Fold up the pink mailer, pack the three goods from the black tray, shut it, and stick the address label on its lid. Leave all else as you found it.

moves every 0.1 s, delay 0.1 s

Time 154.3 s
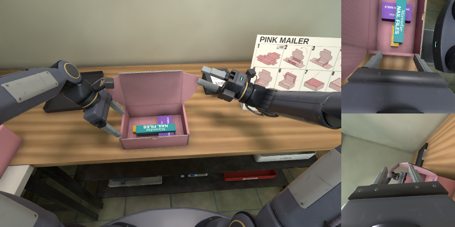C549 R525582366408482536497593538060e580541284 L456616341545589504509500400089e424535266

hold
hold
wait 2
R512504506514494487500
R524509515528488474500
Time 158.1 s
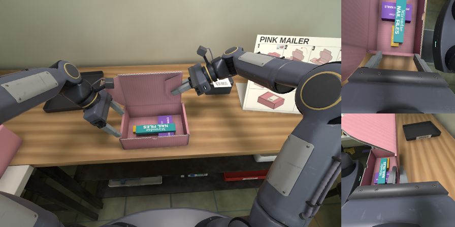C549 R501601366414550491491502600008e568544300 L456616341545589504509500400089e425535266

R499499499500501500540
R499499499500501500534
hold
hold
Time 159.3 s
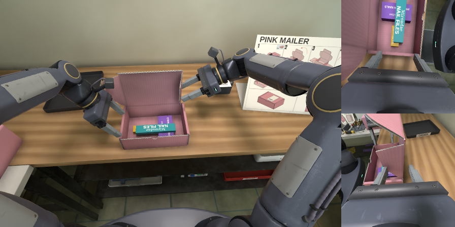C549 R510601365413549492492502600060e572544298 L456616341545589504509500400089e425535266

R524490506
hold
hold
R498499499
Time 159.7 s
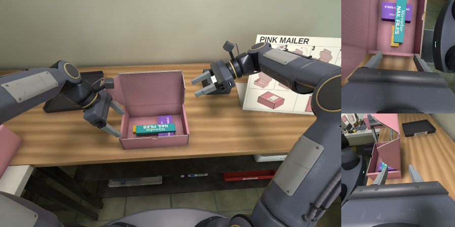C549 R520598367413549492492502600060e574545298 L456616341545589504509500400089e424535266

hold
hold
R505505482502499489540 L499498498
R509512466503499478500 L495486498500500501471
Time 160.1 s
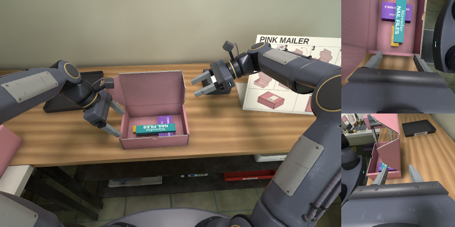C549 R520598367414550491491502600060e574545298 L456616340545589504509500400089e425535265

R504517459503500472500 L478478501501498495500
R494523464503500472500 L458477506502496489500
R483528471503500472500 L448479512503494485500
R479529478503500475500 L451481517503494484500
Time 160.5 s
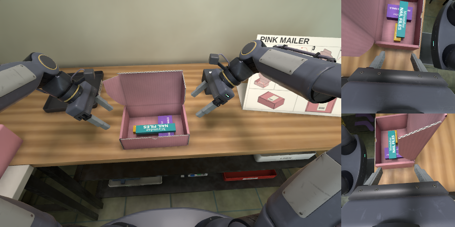C549 R520606352439579494491501600098e572537283 L444608342553584507513501401066e423535263

R485525487502500483500 L465484531503494484500
R495519495 L482488545502495484500
R501517499 L494491554502495484500
R501517499 L501493553503494484500
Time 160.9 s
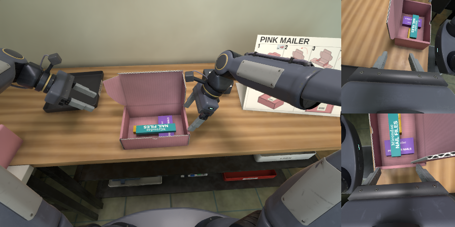C549 R515616347456590496492500600100e569536281 L432602356570570515521500402060e420539275

R500511499 L518497544503493484500
L533500533503494484500
L532501511502496490500e505501504
Re495500503 L520500491501498496500
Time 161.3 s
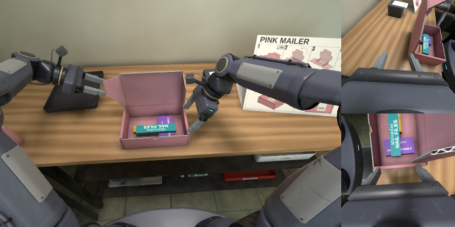C549 R515617347455589496492500600100e569536282 L439602373582552523528499404060e417547289

L512498480
L510498478
L515499479500503500500
L520499482499505500500
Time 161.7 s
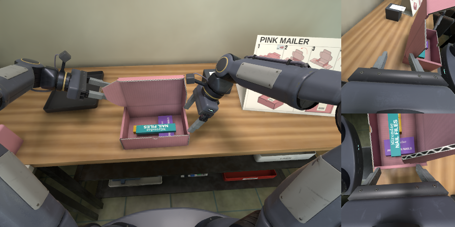C549 R515617348455589496492500600100e568536282 L444601366583551525530499404060e419543284

L525500485499507500500
L528499488500509500500
L531500491500511500500
L530500495500510500500
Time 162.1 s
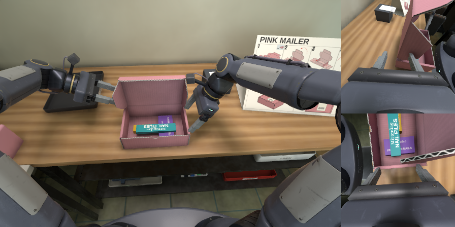C549 R516617348455589496492500600100e568536282 L453601361585551516519499402060e420541281

L528500501500508500500
L523500508500505500500
L519500509
L516499506
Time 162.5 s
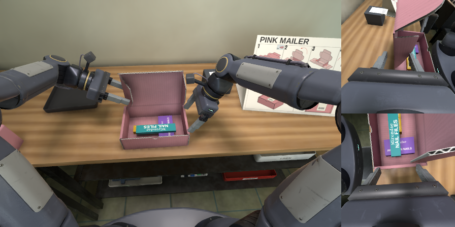C549 R515617348455589496492500600100e568536282 L464602362586551507508499400061e422543286

L510499502
L504499500500500499460
L500500500500500500460
L500500500500500500460
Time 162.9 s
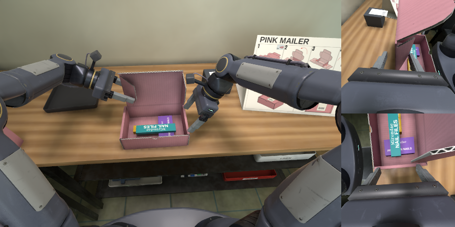C549 R515617348454589496492500600100e568536282 L467601363586550506508498400060e423543287

L501500499500500500460
L500500500500499500468
L500499500
hold
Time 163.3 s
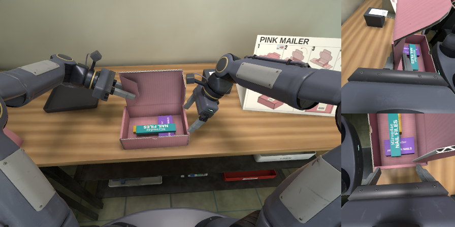C549 R515617348454589496492500600100e568536282 L467602363586550507509498400021e423543287

L500499499500500500500
hold
hold
L500499500500500500540
L500499500500500500540
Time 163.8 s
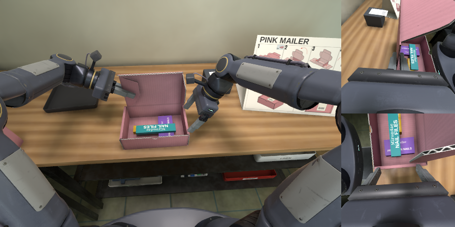C549 R515617348454589496492500600100e568536282 L467601363586550506508498400008e423543287

L500500500500499500540
L500500499500499500540
hold
hold
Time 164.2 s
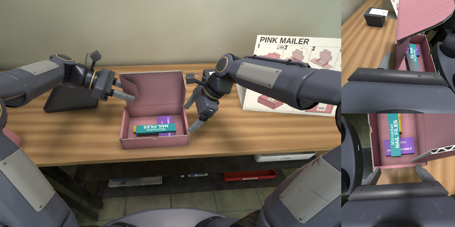C549 R515617348454589496492500600100e568536282 L467602363586550507509498400047e423543287

L499499499500500500509
L492499496
L483499492
L475500491
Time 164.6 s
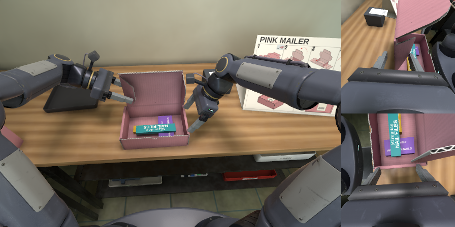C549 R515617348454589496492500600100e568536282 L464601362586550507509498400060e423543287

L472499494
L467492499
L465487503
L475489503e498504505
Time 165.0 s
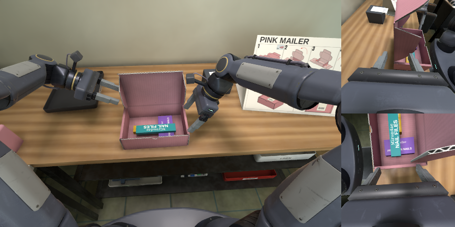C549 R515617348454589496492500600100e568536282 L452599360586550507509498400060e420543285

hold
L501499499
hold
hold
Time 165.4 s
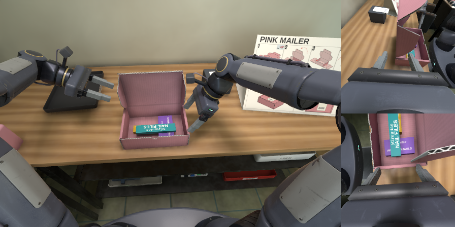C549 R515617348454589496492500600100e568536282 L447597361586550507509498400060e419544286

R501512499 L500476498505498510510
R501514499 L499453496510496521500
L501440495513495526500
R501515499 L504443496512495527500
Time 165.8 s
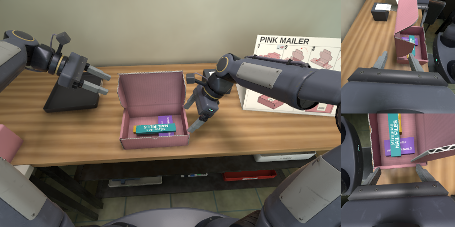C549 R515617348454589496492500600100e568536282 L447585360575565515512509401063e422540279

L519450500512495526500
L534458503512495526500
L546470506512495526500
L553476507512495525500
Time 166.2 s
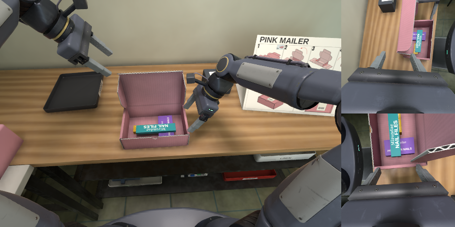C549 R515617348454589496492500600100e568536283 L456566360545584531511530405070e426535266

L557487507509496518500
L556498507505498509500
L558504507502499504500
L553508506
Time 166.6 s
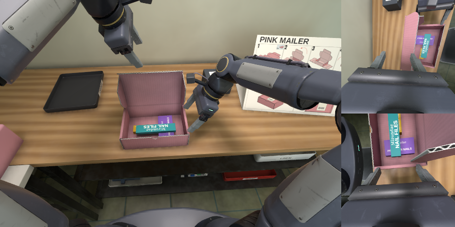C549 R515617348454588496492500600100e568536283 L479562363524587542508542409070e435533269

L535516505
L512524503499500499500
L500525499492500499500
L499524493484500499494
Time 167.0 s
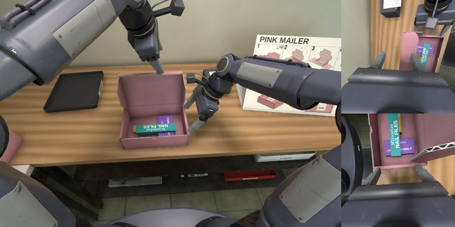C549 R515617348454588496492500600100e568536283 L491569365524588541508540409070e441533274

L501525491479500498500e512506520
L502526489479500498486
L504525484485500499500
L507522480492500500500
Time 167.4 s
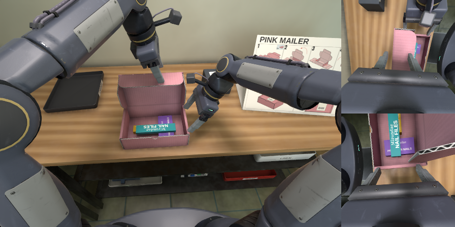C549 R515617348454588496492500600100e568536283 L492579361526595515509513401056e445536281

L510520475499500503500
L511520474502500506500
L509521475503499508500
L506523477502499509500
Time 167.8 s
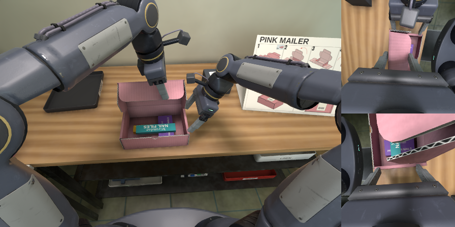C549 R515617348454588496492500600100e568536283 L496587351520597513508512401056e444534277

L504525480501499509500
L502526484501499508500
L501525488502499506500
L501524491504499504500
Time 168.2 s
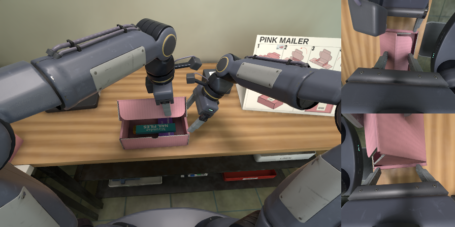C549 R515617348454588496492500600100e568536283 L497597343508598516508515401056e445533272

L500521495507499503500
L499518498508500502500
L499515499508500501500
L499513500508500500500
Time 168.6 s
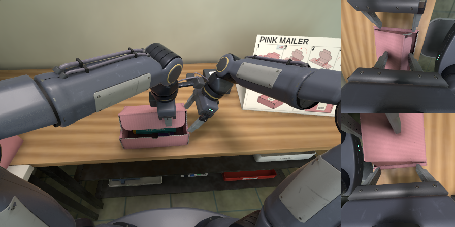C549 R515617348454588496492500600100e568536283 L498604340504597525508525403057e444532269

L499512501508500500500
L499511500508500501500
L499510499509500501500
L499509498510500501500
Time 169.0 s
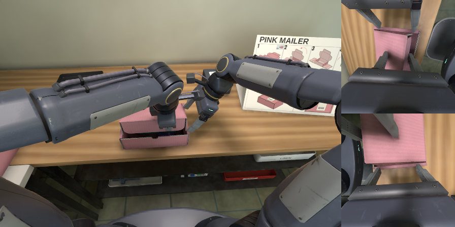C549 R515617348454588496492500600100e568536283 L498609339503593537508536407056e443531266

L499507496513500501500
L500507492512500501510
L500506488497500500500
L500505485481500499500
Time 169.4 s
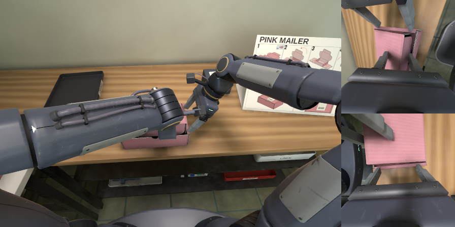C549 R515617348454588496492500600100e568536283 L498612337502586551507551414056e442531261

L501505488474500498500
L502506492473500497500
L501507496476500497500
L501507498479500498500
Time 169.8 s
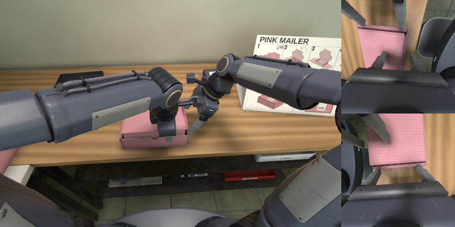C549 R515617348454588496492500600100e568536283 L498614332505598519509518402066e443532267

L500507499483500499500
L500507500487500499500
L500506500492500499500
L500504500
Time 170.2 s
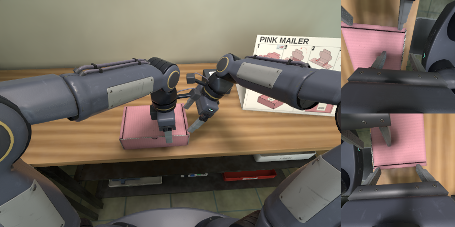C549 R515617348454588496492500600100e568536283 L498616332507600497509496400066e447534275

L500503500
hold
hold
R505498499 L500486500e501499495
R513483499500502497460 L501469500
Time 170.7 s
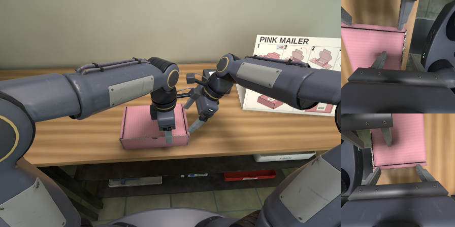C549 R515617348454589496492500600100e568536283 L498616332507600496509495400066e447534277

R530476495498514496500 L505457502
R549481489495527495500 L511460505501500500469
R558487486494534495500 L526476516505500501500
R559489486493535495500 L539493526511500502500
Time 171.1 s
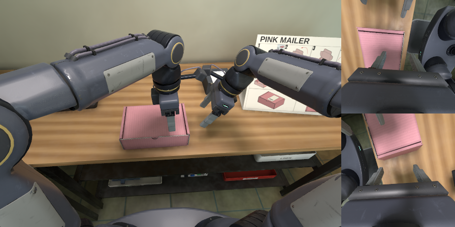C549 R530610345459591502517505598077e573535273 L501600334507600497509496400066e448533274

R560490487493535495500 L547503532520500503500
R558490487493535495500 L546504533529500503500
R559489486493536495500 L547503534534500503500
R558490487493535495500 L547503533534500503500
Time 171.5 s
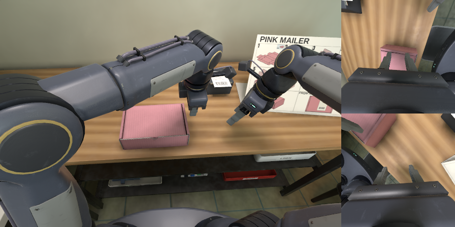C549 R555605340469594512564511576060e579535258 L520601347502596527508527404035e461535277

R558490487493535495500 L547503533534500503500e549509485
R558490487492535495500 L547503533534500503500e555514483
R558489487493536495500 L547502533534500503500e560522482
R555490488493534495500 L547502534534500503500e565531483
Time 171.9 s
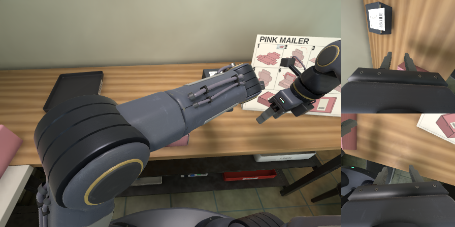C549 R580601335482597514593512534060e580536250 L539602361497574567506567426035e480539273

R535494491496521497500 L547502533534500503500e568542483
R513498496498508498500 L545501531532500503500
L529501519521501502500
L510499506
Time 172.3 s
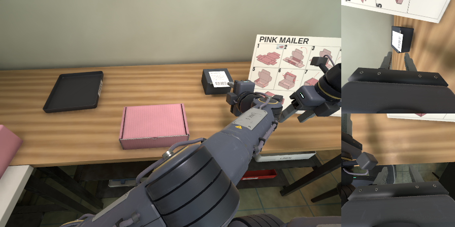C549 R592599333490599513599509508060e579536249 L557603375493538592502593462035e506555267

R497499499
hold
L499500499501500500500
hold
